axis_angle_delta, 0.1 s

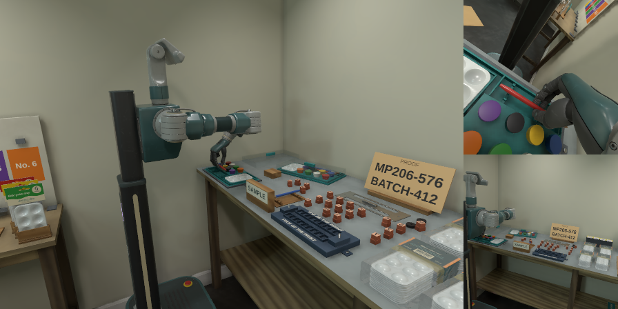R 370 170 52, 0 0 -100, -100 1 0, 5, tips 15 37 125, 24 58 126, 6 57 125, -10 42 56, -22 42 51. Base. Camera -199 -1186 488, 42 87 -25, 90 -44 -4

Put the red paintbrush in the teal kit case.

position: 0.0 -0.2 -1.5; rotation: -0.07 0.08 -0.99 0.5; gripper: 0.0; thumb: 0.1 1.1 -0.4; index: -0.2 -0.7 -0.3; middle: 0.0 -0.5 -0.2; ring: 0.0 0.1 -0.1; little: 0.1 -0.1 0.1
